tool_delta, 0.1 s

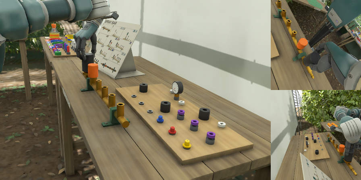R -199 225 1031, 1 100 -1, -53 0 -85, 44, tips 17 17 124, 24 76 125, 6 77 126, -10 42 56, -22 42 51. Base. Camera 369, 1 34 94, 100 -4 0

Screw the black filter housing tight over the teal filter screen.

R501500499500499558486t501521495i498489498m500487495r500500500l500500500 B500500500
